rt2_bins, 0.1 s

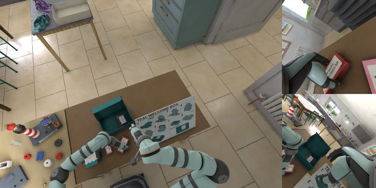R 420 -243 1132, 13 3 -99, 97 20 14, 52, tips 13 7 104, 17 72 105, 3 72 105. L 453 -131 800, 19 -18 -97, 69 72 0, 55, tips 13 -10 105, 18 -81 106, 3 -73 105. Base. Camera 263 -248 1878, 44 -11 -89, -32 -95 -4

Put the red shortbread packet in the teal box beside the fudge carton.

0 128 128 128 128 128 128 90 128 128 128 128 128 128 128 128 128 128 128 128 132 132 128 75 128 129 128 128 127 128 128 127 128 128 128 128
